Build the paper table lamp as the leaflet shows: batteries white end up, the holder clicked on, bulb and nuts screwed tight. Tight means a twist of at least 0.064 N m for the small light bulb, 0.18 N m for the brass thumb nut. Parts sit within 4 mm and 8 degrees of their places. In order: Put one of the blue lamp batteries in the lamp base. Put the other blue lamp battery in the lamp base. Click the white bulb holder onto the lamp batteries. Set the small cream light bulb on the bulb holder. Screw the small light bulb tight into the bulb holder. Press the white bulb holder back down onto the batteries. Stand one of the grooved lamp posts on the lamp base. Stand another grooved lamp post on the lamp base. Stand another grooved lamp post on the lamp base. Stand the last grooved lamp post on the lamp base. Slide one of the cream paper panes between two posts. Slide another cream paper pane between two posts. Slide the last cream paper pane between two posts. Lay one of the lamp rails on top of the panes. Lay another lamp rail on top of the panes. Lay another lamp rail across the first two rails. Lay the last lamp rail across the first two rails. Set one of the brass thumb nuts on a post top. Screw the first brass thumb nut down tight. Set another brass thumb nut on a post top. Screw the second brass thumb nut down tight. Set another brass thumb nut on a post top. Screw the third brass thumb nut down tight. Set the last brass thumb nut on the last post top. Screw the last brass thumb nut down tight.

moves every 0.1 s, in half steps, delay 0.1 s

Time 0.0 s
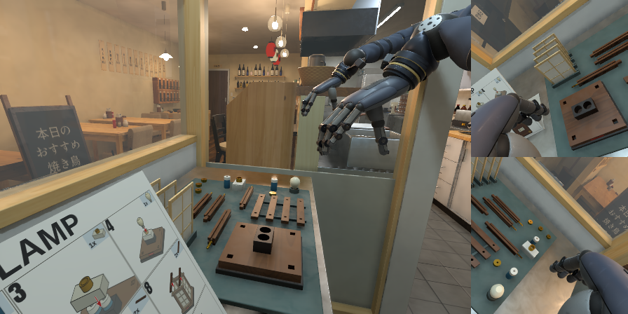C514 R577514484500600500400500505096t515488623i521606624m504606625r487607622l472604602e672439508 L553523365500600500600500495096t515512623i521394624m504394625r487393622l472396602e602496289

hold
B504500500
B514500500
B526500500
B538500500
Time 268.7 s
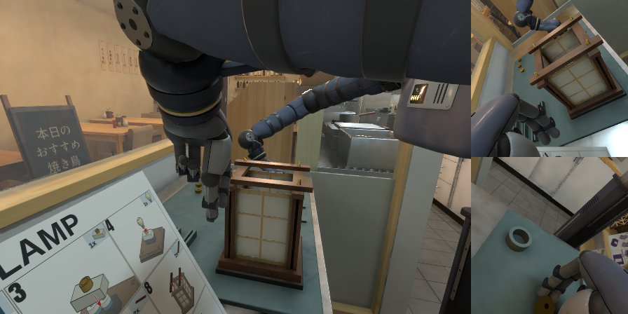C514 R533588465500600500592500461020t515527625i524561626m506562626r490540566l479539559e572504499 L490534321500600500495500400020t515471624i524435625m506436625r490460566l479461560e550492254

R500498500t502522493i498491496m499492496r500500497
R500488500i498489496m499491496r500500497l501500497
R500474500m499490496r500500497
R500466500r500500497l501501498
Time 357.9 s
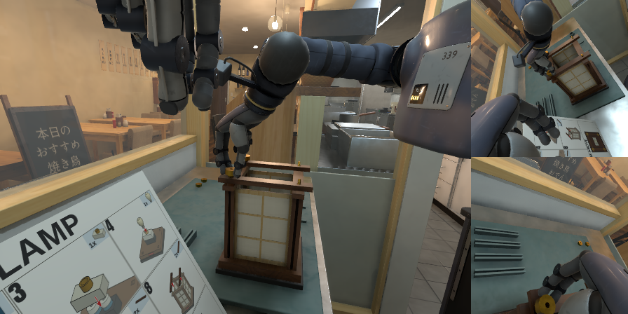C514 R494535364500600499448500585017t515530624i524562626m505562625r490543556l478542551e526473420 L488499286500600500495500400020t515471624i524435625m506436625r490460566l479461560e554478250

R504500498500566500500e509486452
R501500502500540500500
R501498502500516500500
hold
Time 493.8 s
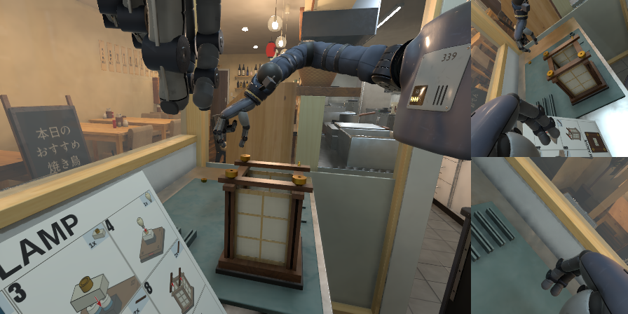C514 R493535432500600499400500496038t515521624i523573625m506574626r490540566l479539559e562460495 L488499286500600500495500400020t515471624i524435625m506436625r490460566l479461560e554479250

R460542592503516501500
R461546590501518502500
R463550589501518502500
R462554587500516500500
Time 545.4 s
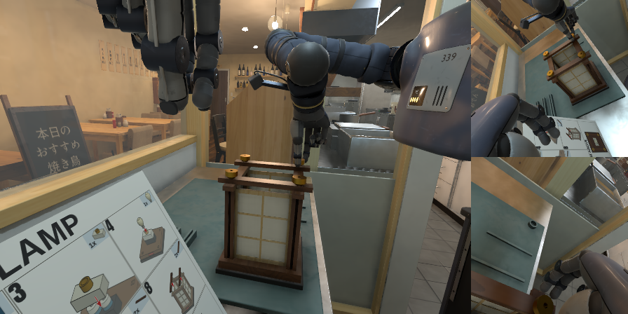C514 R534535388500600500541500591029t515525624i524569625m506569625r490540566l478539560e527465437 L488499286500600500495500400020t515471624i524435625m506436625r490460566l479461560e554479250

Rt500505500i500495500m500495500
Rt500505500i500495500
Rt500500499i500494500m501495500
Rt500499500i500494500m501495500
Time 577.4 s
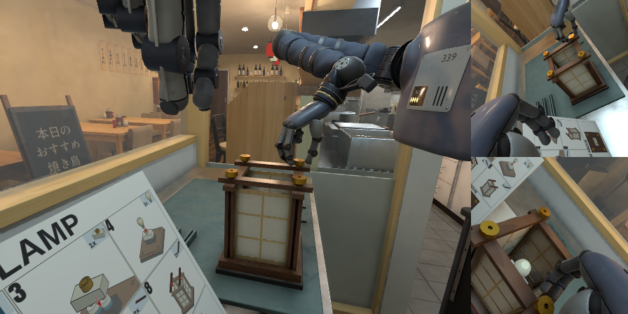C514 R534535388500600500401500485030t515524625i524569625m506569625r490540563l478539556e536459464 L488499286500600500495500400020t515471624i524435625m506436625r490460566l479461560e554479250

R500502500502456499500r500500502l500500502e525494546
R501502502500434500500
R501500502498422501500l500500502e551492571
R501500502498418501500
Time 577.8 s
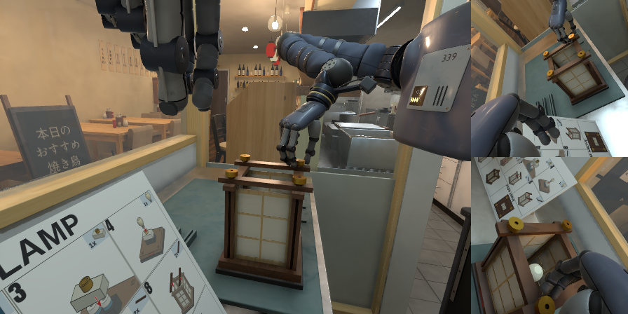C514 R534535388500600501414501448030t515524625i523569625m506569625r491541566l478539558e541459473 L488499286500600500495500400020t515471624i524435625m506436625r490460566l479461560e554479250

R501500502498422501500
R500500500499430498500e527458512
R499498498497450499500
R498496496498478501500
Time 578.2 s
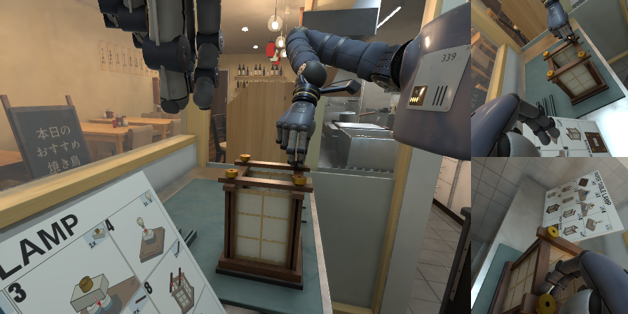C514 R534535388500600501455501411030t515524625i523569625m506569625r491541566l478539559e550453481 L488498287500600500495500400020t515471624i524435625m506436625r490460566l479461560e554479250

R500500500500494500500
hold
hold
R498500501t500506500i500495500m500495500
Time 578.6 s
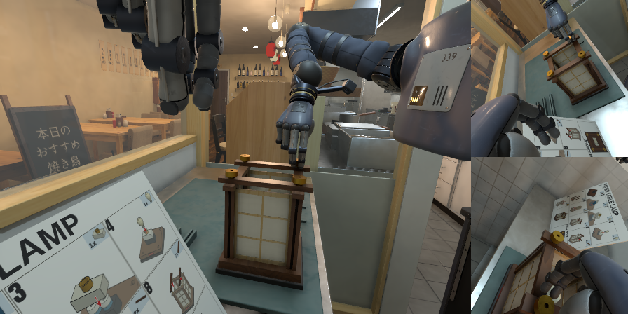C514 R534535388500600500460500408030t515524625i523569625m506569625r491541566l478539559e550450481 L488499286500600500495500400020t515471624i524435625m506436625r490460566l479461560e554478250

R498500501
Rt500506500i500495500m500495500
R501500502t500500499i500495500m500495500
Ri500495500m500495500
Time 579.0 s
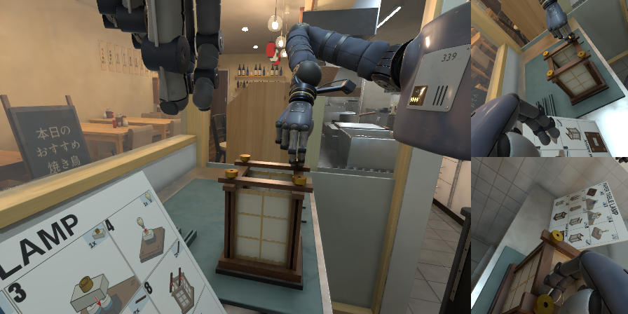C514 R534535388500600500460500408021t515528625i523564626m506564625r491541566l478539559e551450481 L488499286500600500495500400020t515471624i524435625m506436625r490460566l479461560e554478250

R500500500t500499500i500499500m500495500
Rt500504500i500496499m500498499
Rt501515496i499492497m500495497r500500498l501500498
Rt502520494i499490497m499493496r499500497
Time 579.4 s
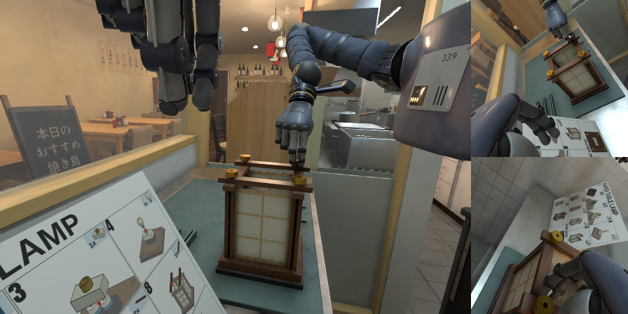C514 R534535388500600500460500408019t515527625i524562626m506560626r491541566l478539559e551450481 L488499286500600500495500400020t515471624i524435625m506436625r490460566l479461560e554478250

R501500502500502500500m499492496l501501497
R500500500500510500500t502518495i498489497m500492497r500500497
R502500499500520500500i498488496m500492497r500500497l501500498
R500500500500526500500l500500498
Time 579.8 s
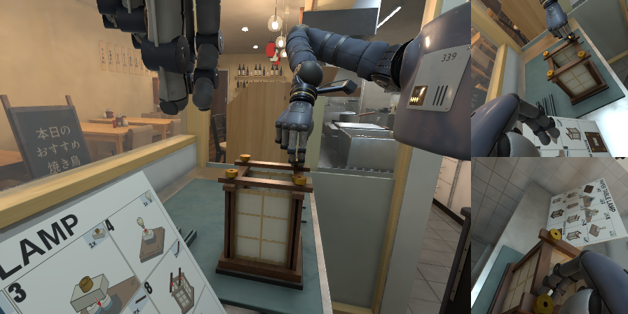C514 R534535388500600500455500411016t514529624i524562626m506559625r490541562l479540556e550451481 L488499286500600500495500400020t515471624i524435625m506436625r490460566l479461560e554478250

R500500500500526500500r500500497l500500498
R500500500500526500500l500500498
R501500502500526500500t506519495i497490497r500501497l500501498
R501500502500526500500t507521493i497489497m499490496l500501498e490508493
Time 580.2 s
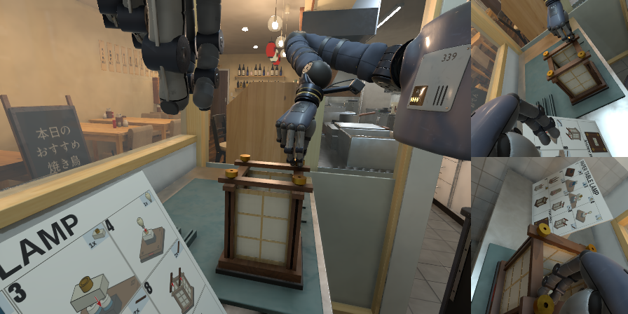C514 R534535388500600500438500422016t511529624i525560625m506560625r490540559l479540553e549456482 L488499286500600500495500400020t515471624i524435625m506436625r490460566l479461560e554478250

R500500500500526500500t508524492i497488496m499489495r500501498
R500502500500524500500t508526490i497486494m500488494r500501499l500501499
R498500501500524500500r500501499l500501499
Rt509526490i497487495
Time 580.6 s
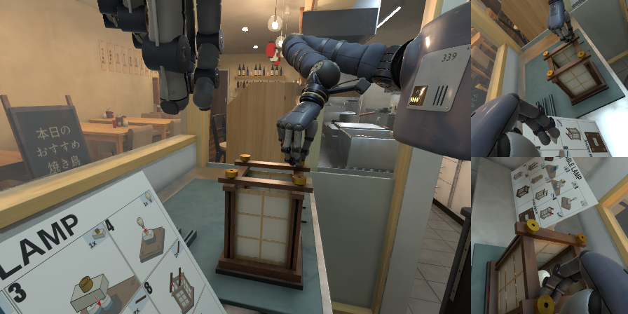C514 R534535388500600500424500435015t512530624i524560625m507560625r490542557l478541551e547458480 L488499286500600500495500400020t515471624i524435625m506436625r490460566l479461560e554478250

R500500500r499501499
R501500502500502500500
hold
R500500500t510526490
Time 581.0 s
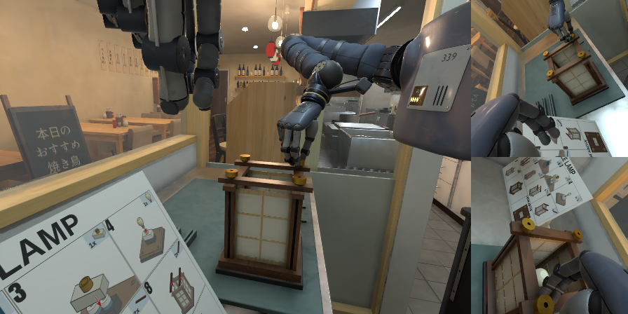C514 R534535388500600500421500438015t512530624i524561625m507560625r490543556l478542551e546459479 L488499286500600500495500400020t515471624i524435625m506436625r490460566l479461560e554478250

Rt508520494i498490497m499490496
Rt503507499i499496499m499497499
Rt500499500i500501500m500501500
Rt500498500i500502500m500502500
Rt500497500i500503500m501503500
Rt500497500i500504500m500504500
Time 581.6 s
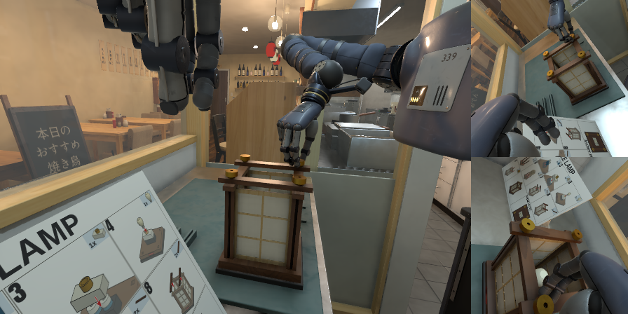C514 R534535388500600500421500438020t511527624i524563626m507562625r489543556l478542551e546459479 L488499286500600500495500400020t515471624i524435625m506436625r490460566l479461560e554478250

Rt502495500i500506500m500507500r500498504l501498503
Rt503498500m499506500r500499504l500499503
Rr500498507l501498505
Rt502501500l500499503
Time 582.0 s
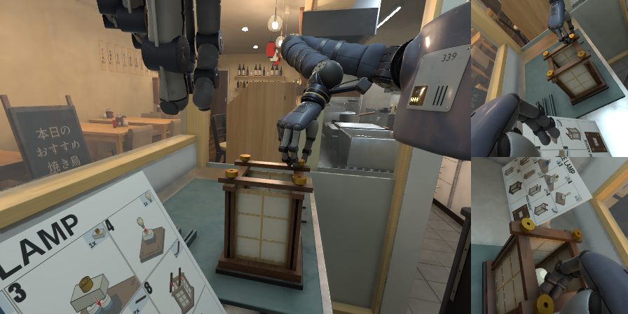C514 R534535388500600500421500438031t513523624i524569626m507569625r490541560l478541554e546459479 L488499286500600500495500400020t515471624i524435625m506436625r490460566l479461560e554478250

R500500500500498500500r500499505
R500500500500484500500r500500502l500500502
R500500500500468500500r500500502e516484512
R503500501502446499500
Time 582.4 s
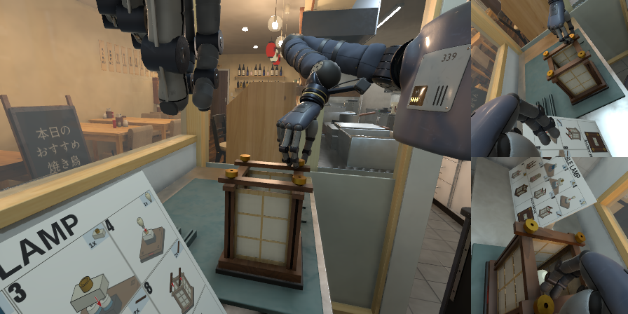C514 R534536388500600500427500432030t515524624i524569626m506569625r490540565l478539557e546459480 L488499286500600500495500400020t515471624i524435625m506436625r490460566l479461560e554478250

R502500499502430499500l501500502e522446501
R499496498498446501500e517444488
hold
hold
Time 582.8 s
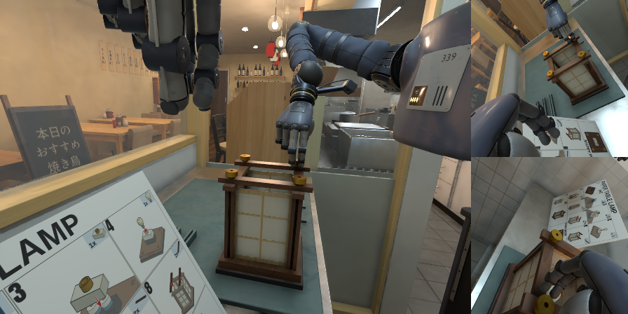C514 R534535388500600500459500409030t515524624i524569626m506569625r490540566l479539559e550449480 L488499286500600500495500400020t515471624i524435625m506436625r490460566l479461560e554479250

R498500501
hold
Rt500501500i500497500m500499500
Rt500504500i500494500m500495500
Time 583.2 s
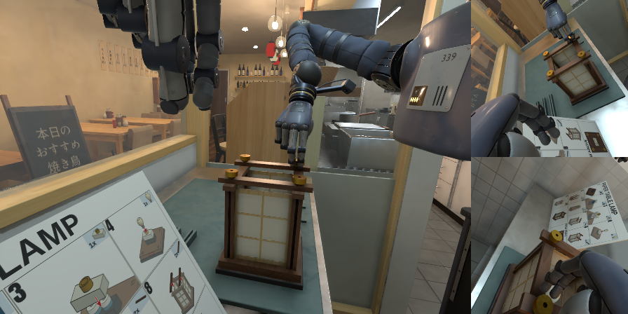C514 R534535388500600500459500409030t515524624i524569626m506569625r490540566l479539559e551448480 L488499286500600500495500400020t515471624i524435625m506436625r490460566l479461560e554479250

Rt500504500i500494500e501510506
R501502502t500504500i500494500m500495500
Rt500499500i500494500m500495500
Ri500498499m500495500
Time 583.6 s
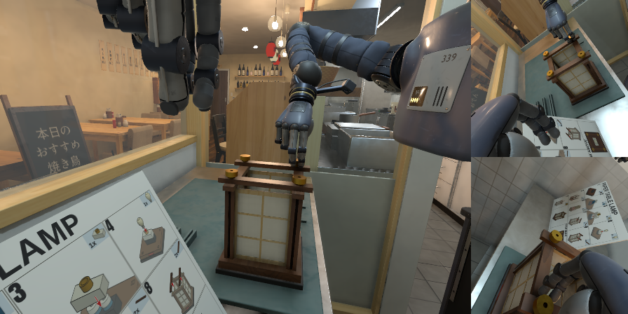C514 R534535388500600500459500409021t515527624i524563626m506564625r490540566l479539559e551449481 L488499286500600500495500400020t515471624i524435625m506436625r490460566l479461560e554479250

Rm500495500
Rt501507499i499493498m500498499
R501500502t502517496i498489497m499494497r500501498l500500498
Rt502523493i497486496m499491495r500500497
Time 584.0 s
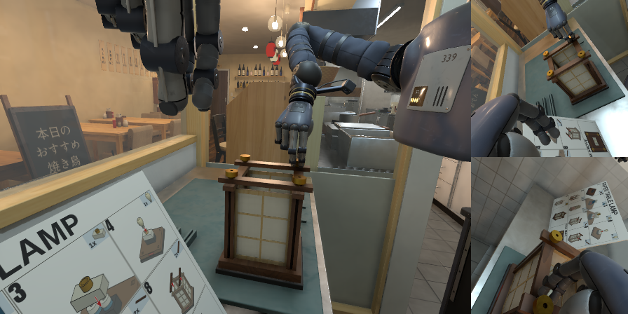C514 R533535388500600500459500409019t515527624i525561626m506560625r490540566l479539559e551450481 L488499286500600500495500400020t515471624i524435625m506436625r490460566l479461560e554479250

Rt502518494i498488496m500493496l501500497
R500500500500506500500t502517495i498487496m500493497r500500497e498514505
R500500500500518500500r500500497l501501498e496528511
R501500502500524500500l500500498
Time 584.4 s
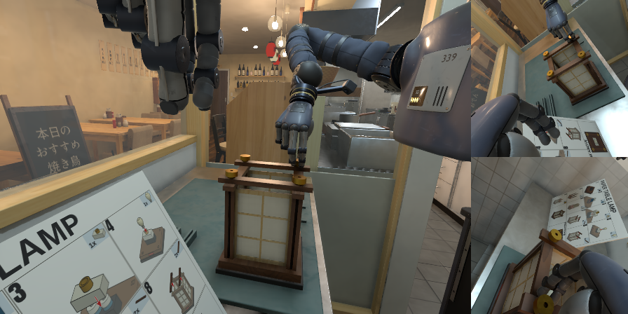C514 R534536388500600500456500410017t515529624i525560626m506559624r490540562l479540556e551451481 L488499286500600500495500400020t515471624i524435625m506436625r490460566l479461560e554479250

R501500502500524500500r500500497l500500498
R500500500500526500500t503518495l500500498
R498500501500526500500t505519495i496487496m500492497r500501497l500501498
R499500503500526500500t506519494l500501498
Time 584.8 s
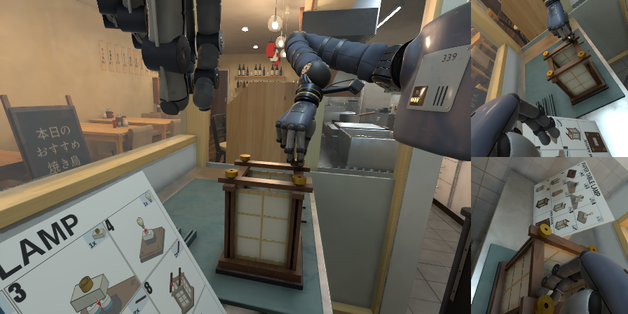C514 R534535388500600500439500421016t511529624i525560626m506560625r490540559l479540553e549456482 L488499286500600500495500400020t515471624i524435625m506436625r490460566l479461560e554479250

R499500503501526502500t508522493i496486495m500491496r500501498l500501498
R501502502501524502500t508525491i496484493m499490495r500501499
R501500502500524500500i496483493m499490495r500501499l500501499
R501500502500518500500t510525491r500501499
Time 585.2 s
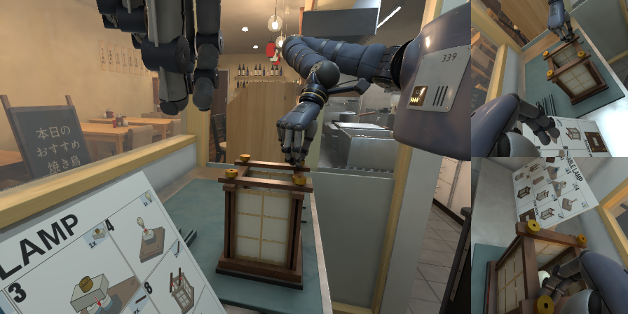C514 R534536388499600500425499434015t510530624i524560626m506559624r490541557l478541551e547459481 L488499286500600500495500400020t515471624i524435625m506436625r490460566l479461560e554479250

Ri497484494r500501499
hold
hold
Rt508516495i498489496m500493497
R500500500502502499500t502504499i499497499m500498499
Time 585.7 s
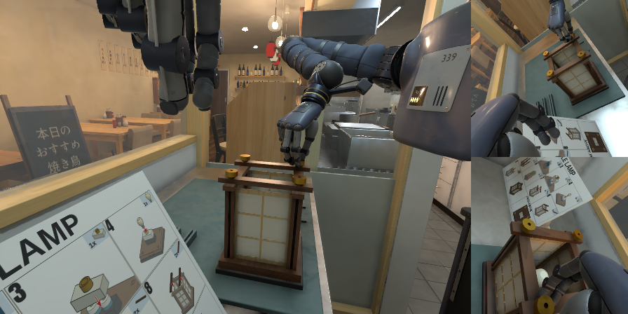C514 R534536388499600500422499438015t510530624i524560626m506559624r490542556l478542551e546460480 L488499286500600500495500400020t515471624i524435625m506436625r490460566l479461560e554479250

Rt500499500i500501500m500501500
Rt500498500i499503500m500502500
R501500502t501497500i500503500m500503500
Rt501495500i500506500m500506500r500499501l500500501
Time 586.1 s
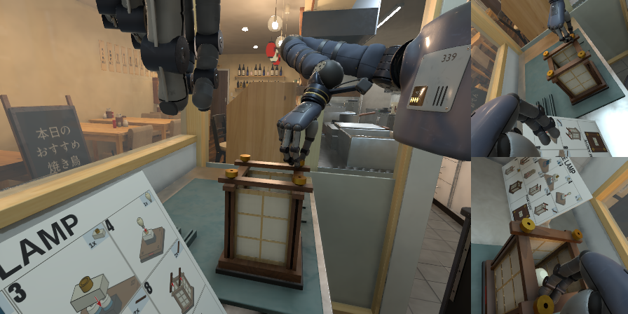C514 R534536388500600500421500438020t509527624i524562626m506561625r490542556l478542551e545460479 L488499286500600500495500400020t515471624i524435625m506436625r490460566l479461560e554479250

Rt503495500i500507499m500507500r500500503l501498503
Rt504499501r500499504l501497504
Rr500499507l500499503
Rt503501500l500500502
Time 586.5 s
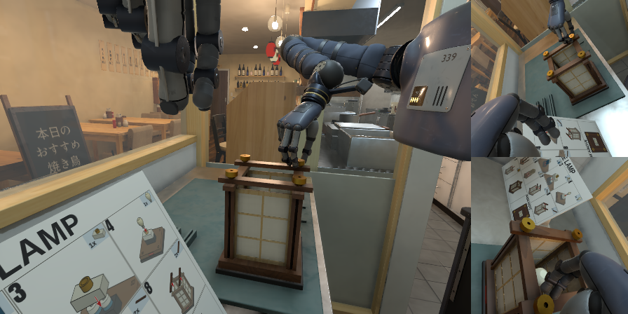C514 R534536388500600501421500438031t513523624i524569625m506568625r490541560l479540554e545460479 L488499286500600500495500400020t515471624i524435625m506436625r490460566l479461560e554479250

R500500500500494500500t502501500r500499504l500500502
R500500500500482500500i500499500r500500502
R500498500500464500500r500500502l500500502e519484518
R500498500499446498500
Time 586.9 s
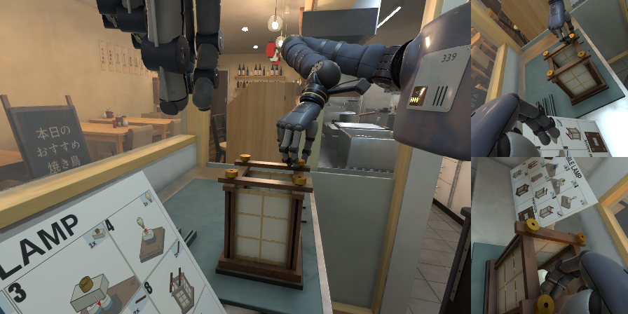C514 R534536388500600501428500431030t515524624i524569625m506569625r490540565l478540557e546459480 L488499286500600500495500400020t515471624i524435625m506436625r490460566l479461560e554479250

R502500499499434498500l500500502e523440497
R499498498498450501500
Rl501499502
R500498500500496500500
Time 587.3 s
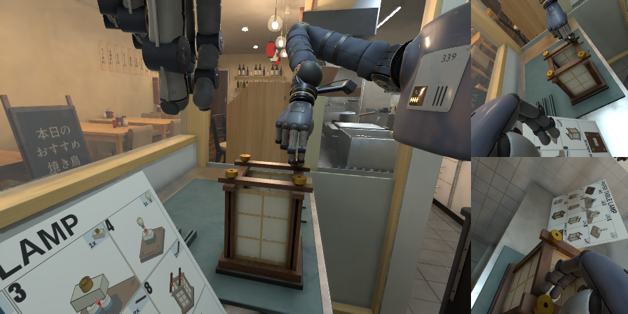C514 R534535388500600500459500409029t515525624i524569625m506569625r490540566l478540559e550450480 L488499286500600500495500400020t515471624i524435625m506436625r490460566l479461560e554479250

hold
hold
R501502502t500501500
Rt500505500i500496500m500496500
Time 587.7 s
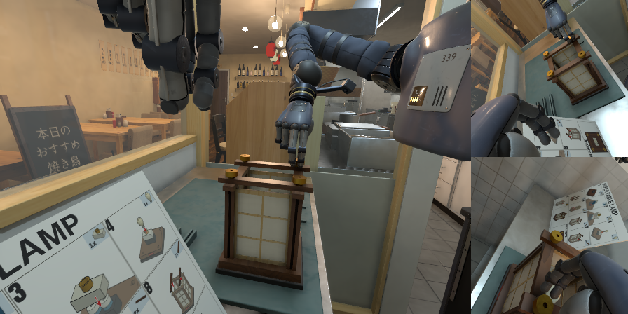C514 R534535388500600500460500408029t515525624i524569625m506569625r490540566l479539560e551449480 L488499287500600500495500400020t515471624i524435625m506436625r490460566l479461560e554479250

hold
R501500502t500504500
Rt500499500i500496501m500496501
R500500500
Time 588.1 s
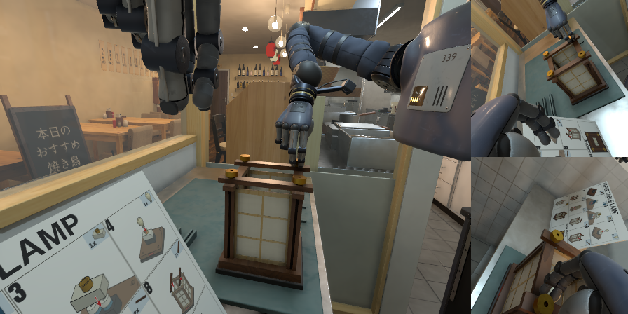C514 R534535388500600500460500409022t515528625i524565625m506565625r490540566l479539560e551449481 L488499286500600500495500400020t515471624i524435625m506436625r490460566l479461560e554479250

Ri500501500m500495500
Rt500507499i499497499m500498499
Rt501517495i499492497m500494496r500500497l500500498
R501500502500502500500t502520494i499490497m499493496l501500497
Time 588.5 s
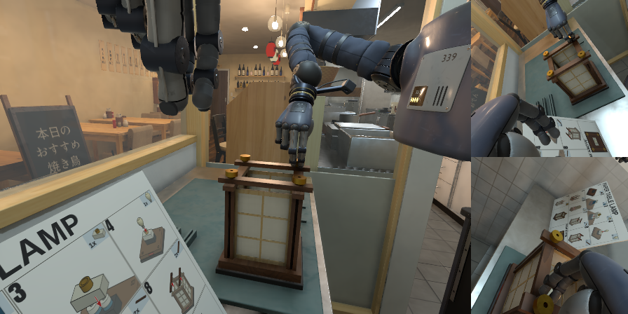C514 R534535388500600500460500409020t515528624i523564626m506562625r490540566l479539560e551449480 L488499286500600500495500400020t515471624i524435625m506436625r490460566l479461560e554479250

R501500502500510500500r500500497
R500500500500520500500i498490497m500492497r500500497l501501497
R500500500500526500500
R500500500500526500500m500493498r500500497l500500498
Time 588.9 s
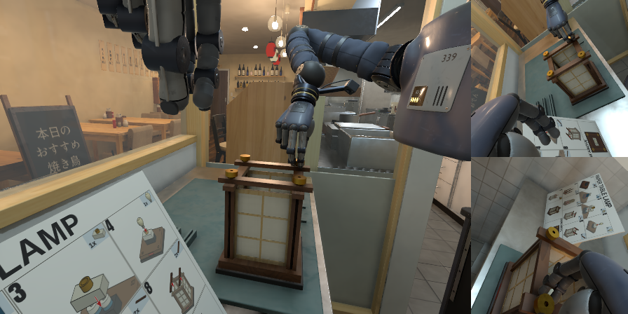C514 R534536388500600500450500413017t514530624i524563625m506561624r491540562l479539556e550452482 L488499286500600500495500400020t515471624i524435625m506436625r490460566l479461560e554479250

R500500500500526500500r500500497l500500498
R500500500500526500500
R498500501500524500500t506520493i498489496m500492496r499501497l500501498
R500500500500524500500t507523493i498488496m500491496l500501498
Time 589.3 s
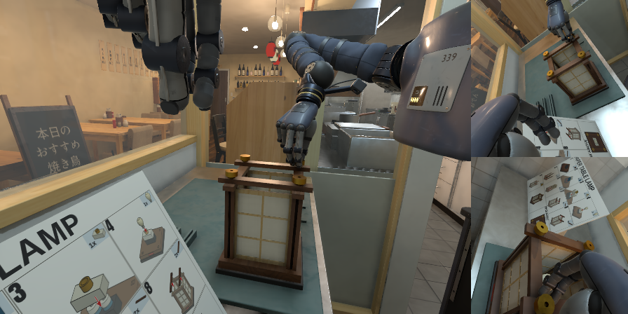C514 R534536388500600500434500425016t512530624i524563625m506561625r491540559l479540553e549456482 L488499286500600500495500400020t515471624i524435625m506436625r490460566l479461560e554479250

R500500500500526500500t507525491i498487495m499490495
R500500500500524500500t508524491r500501499l500501499
R500500500501514502500t509524491
Rt510524492r500501499l500501499
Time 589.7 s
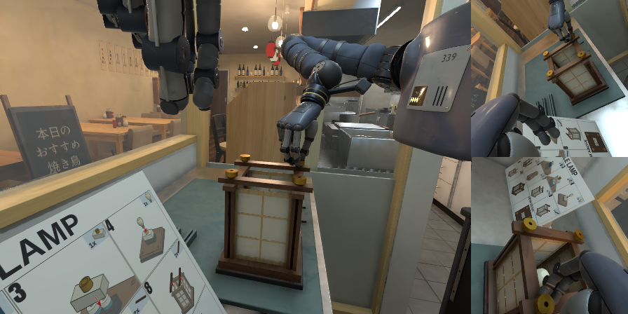C514 R534536388500600500422500437015t510531623i524561625m506560624r490541557l478541552e546459480 L488499286500600500495500400020t515471624i524435625m506436625r490460566l479461560e554479250

R500500500500502500500
Rt512524491r500502499
hold
Rt509519494i498490497m500493497r500501500
Rt503506499i499497499m500497499r500499500
Rt500499500i500501500m500501500
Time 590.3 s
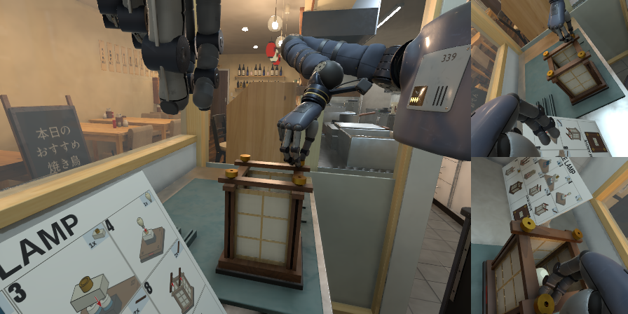C514 R534536388500600500421500438015t510531624i525562625m506561624r490543556l478542551e546459479 L488499286500600500495500400020t515471624i524435625m506436625r490460566l479461560e554479250

Rt500498500i500502500m500502500r500499500
Rt500497500i500503500m500503500
Rt501496500i500504500m500504500
Rt503495500i499504500m500505500r500500503l500498504
Rt504497500i499503500m500505500r500499503l500499503
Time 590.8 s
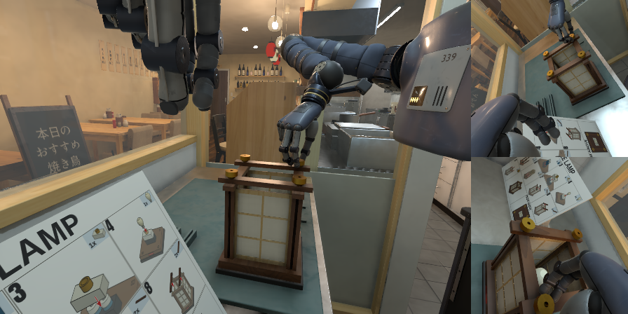C514 R534536388500600500421500438024t510526624i525566625m506565624r490542556l478542551e546459479 L488499286500600500495500400020t515471624i524435625m506436625r490460566l479461560e554479250

Rm500503501r500498507l501498505
Rt502500501i500501501r500499505
R500500500500496500500l500500502e502490499
R500500500500482500500i500501500m501501500r500500502l500500502
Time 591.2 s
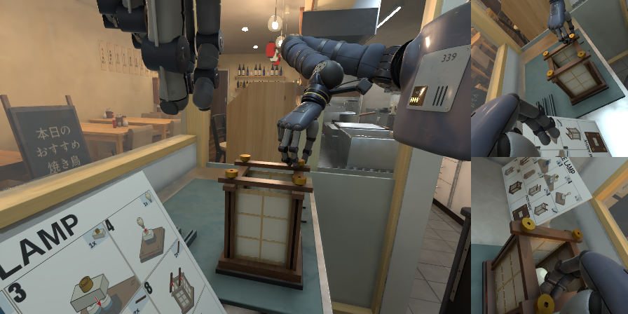C514 R534536388500600500421500438029t514524624i524569626m506568625r490540563l479539556e546459479 L488499286500600500495500400020t515471624i524435625m506436625r490460566l479461560e554479250

R500500500500466500500t501500500r500500502
R500498500500458500500m501502501r500500502l500500502
R498498501500458500500m500502501r500500502l500500502
R500498500500458500500m500501500
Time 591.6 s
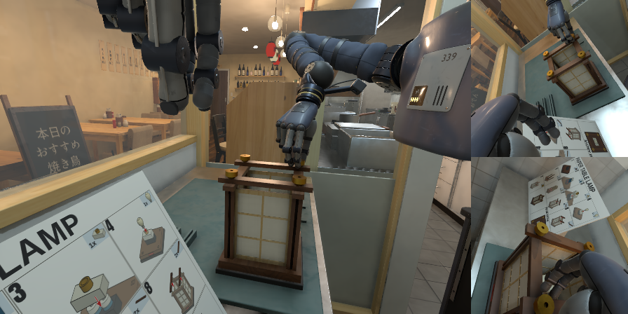C514 R534535388500600500440500420030t515524625i524569625m507570626r490540565l478539558e549456482 L488499286500600500495500400020t515471624i524435625m506436625r490460566l479461560e554478250

R499498498500462500500
R499498498500476500500m500499500
Re502496499
hold
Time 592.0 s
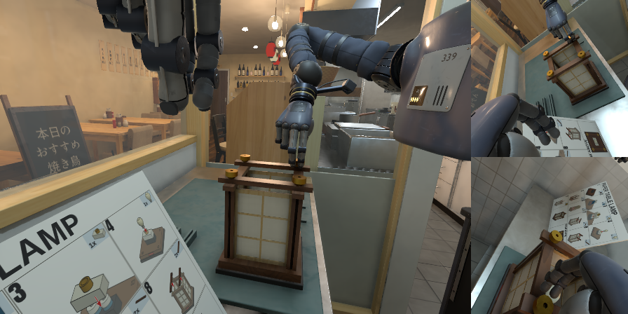C514 R534535388500600500460500408030t515524624i524569625m507570625r490540566l478539560e551450481 L488499286500600500495500400020t515471624i524435625m506436625r490460566l479461560e554478250

hold
R501500502t500504500i500496500m500495500
R501502502t500505500i500495500m500494500
R502502499t500505500i500495500m500494500
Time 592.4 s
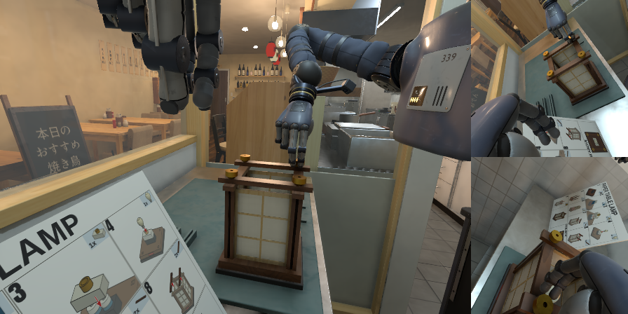C514 R534535388500600500460500409026t515526624i524567625m507567626r490540566l478539560e551451481 L488499286500600500495500400020t515471624i524435625m506436625r490460566l479461560e554479250

Rt500502500i500495500m500494500
R500500500t500499500i500495500m500494500
Ri500497500m500499499
Rt501512497i499497499m499495497r500500499l501500499
